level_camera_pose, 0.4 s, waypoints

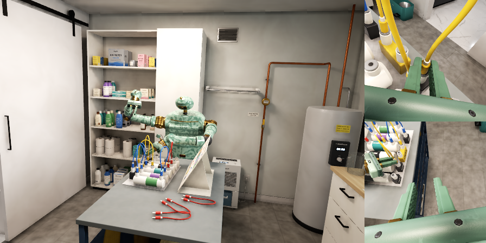R -396 278 1880, -2 67 -74, -100 -8 -4, 28. L -237 537 1630, -79 46 -40, -45 1 89, 14. Base. Camera 642, 1 17 98, 100 -4 0
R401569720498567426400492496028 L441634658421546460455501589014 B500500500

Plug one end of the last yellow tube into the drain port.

R401570720 L441635657422548460455501589000
